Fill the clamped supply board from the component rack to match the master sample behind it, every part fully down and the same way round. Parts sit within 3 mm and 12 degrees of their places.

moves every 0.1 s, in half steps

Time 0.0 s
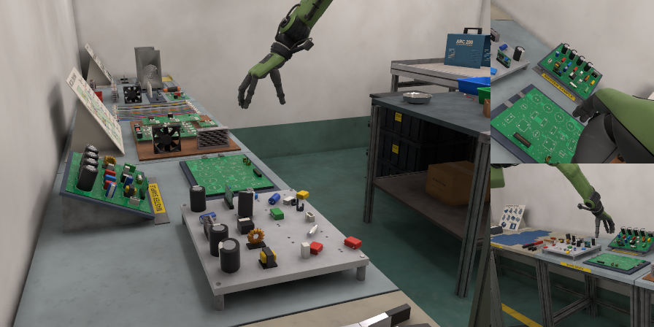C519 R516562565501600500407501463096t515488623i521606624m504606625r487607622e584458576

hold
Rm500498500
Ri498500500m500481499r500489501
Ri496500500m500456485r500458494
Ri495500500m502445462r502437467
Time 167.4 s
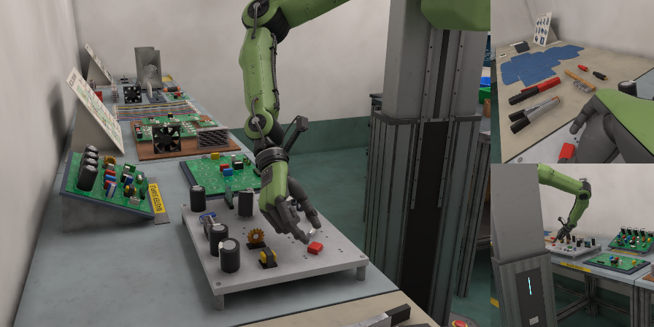C519 R529594431560574472449509414023t515520624i515573625m506543574r490540566e515506518

hold
R504504498501502506500
R505506497502502514500
R509510496502504519500
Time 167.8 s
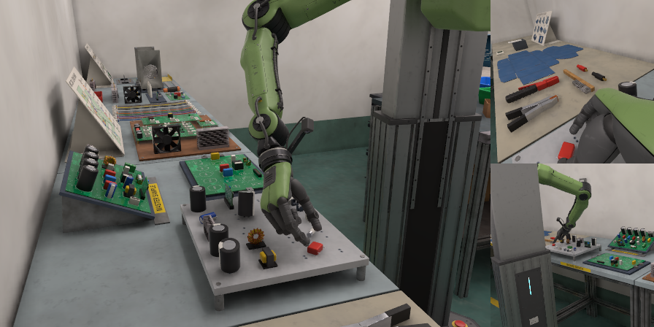C519 R530595431555579472448506415023t515520624i515573625m506543574r490540566e515506519

R509514496502506519500
R509512496501504515500
R505506497501502511500
hold
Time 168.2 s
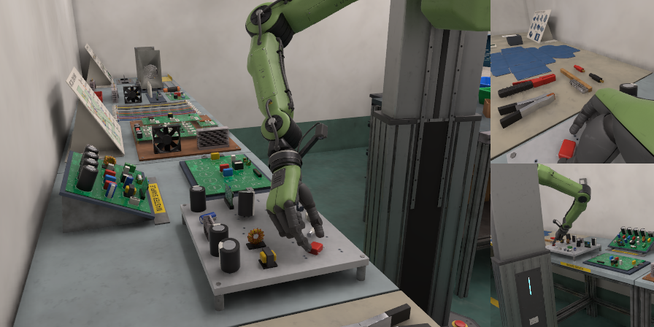C519 R531597430547584472445502416023t515520624i515573625m506543574r490540566e517510520

hold
R500500500
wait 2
R500502500498500496500
R500506500496502495500
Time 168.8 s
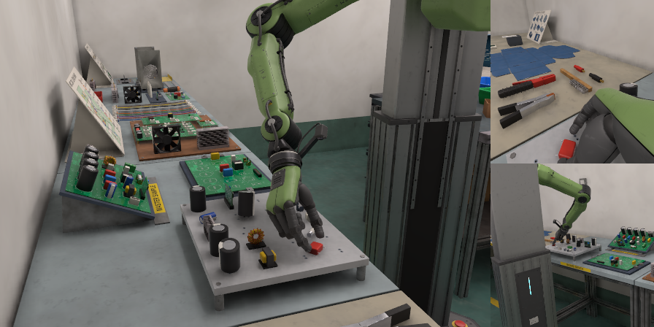C519 R531598430548583471445502416023t515520624i515573625m507543574r490540566e517510520

R500510500494502492500
R499512503490500489500
R498510501490500489500
R498510501491502491500
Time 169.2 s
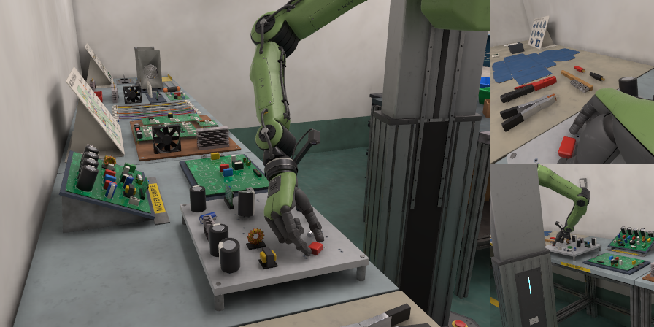C519 R531600430553577466445501417023t515520624i515573625m507543574r490540566e520515522

R500506500492502493500
R500504500495500494500
hold
R500502500
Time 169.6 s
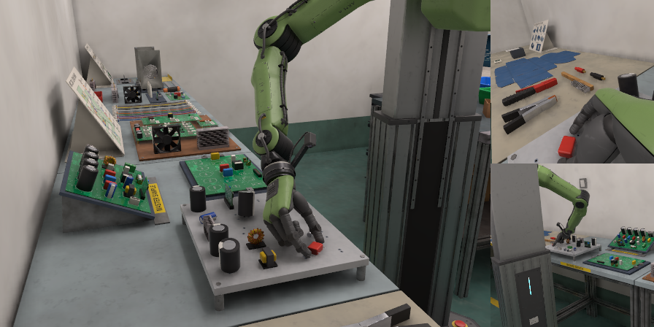C519 R531600430556574463445501417023t515520624i515573625m506543574r490540566e522517522

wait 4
R502500499
hold
hold
hold
Rt500504500i500495500
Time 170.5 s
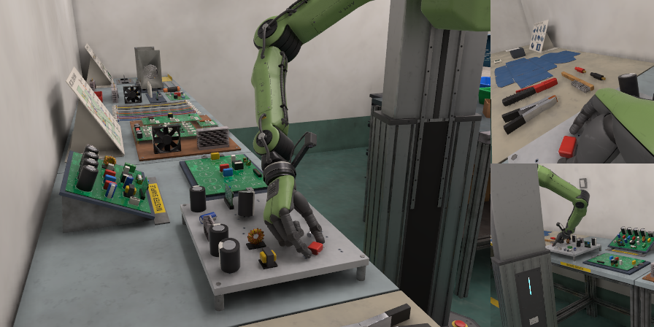C519 R531600430556575463445501417023t515520624i515573625m506543574r490540566e522517522

hold
Rt500504500i500495500
Rt500503500i500495500
Rt500503500i500495500
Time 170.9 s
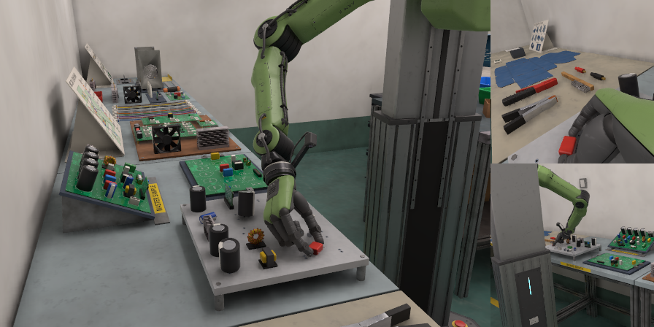C519 R531600430556575463445501417015t515525624i516566626m507543574r490540566e522517522

Rt500503500i500495500
Rt499500500i500499500
Rt500506499i501493498m500500499r500500499
Rt501514496i502486495m500500497r500500497
Rt502520494i503481493
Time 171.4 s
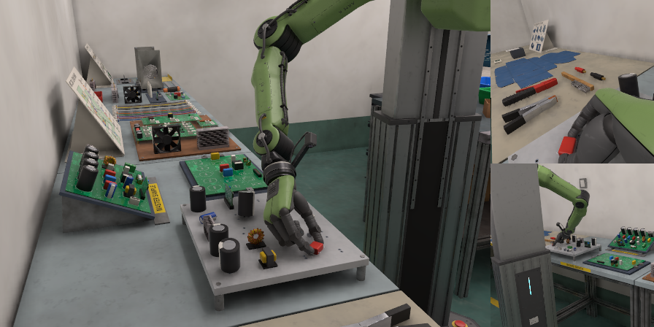C519 R531600430556574463445501417012t515526624i516564625m507543573r490540565e522517522

Rm500500497r500500497
Ri502482494m500500497r500500497
Rt501513497i501487496m500500497
Rt500507498i500492498m500500497r500500497
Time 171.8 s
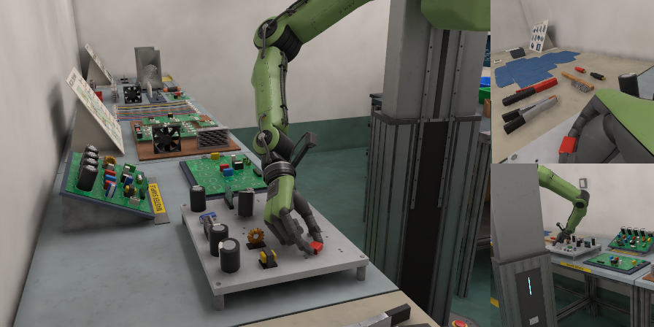C519 R531600430556575463445501417012t516527624i515563625m507543569r490540561e522517522

Ri501492498m500500497
Rm500500497r500501497
Rm500500497
hold
Rm500501498r500501498
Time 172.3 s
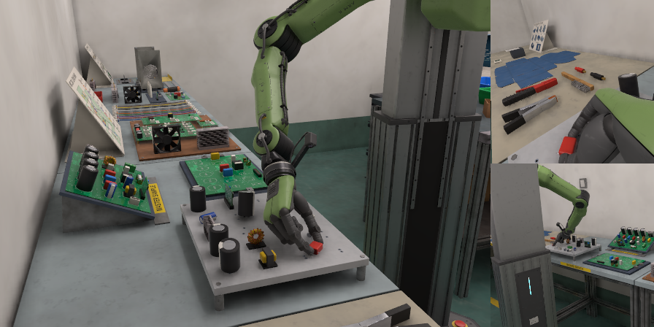C519 R531600430556575463445501417013t515526624i515564625m507544564r490542556e522517522

hold
hold
R500492500503500501500
R501482497505498502500
R501474493507498505500
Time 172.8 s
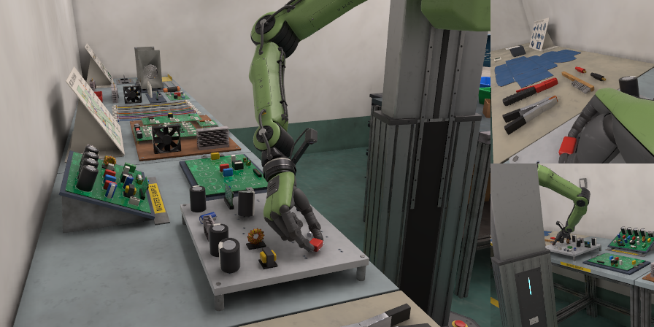C519 R531598430555576466445502416013t515526624i515564625m507544563r490542556e520515522

R502472486508500507500
R501476479507504510500
R504484476506508513500
R504488476506510513500
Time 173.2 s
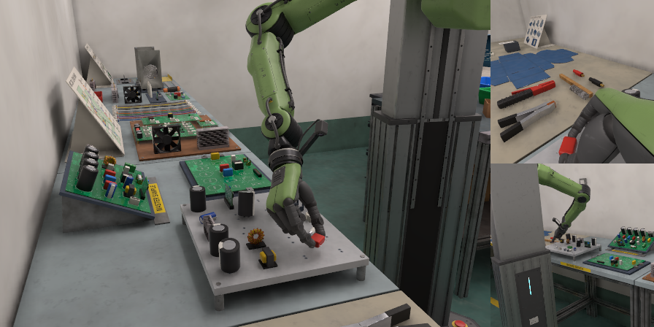C519 R531594425548582468442502419013t515526624i515564625m507544563r490542556e517510519

R502488481506510513500
R501490488507512514500
R499490494507512514500
R500492500507512514500
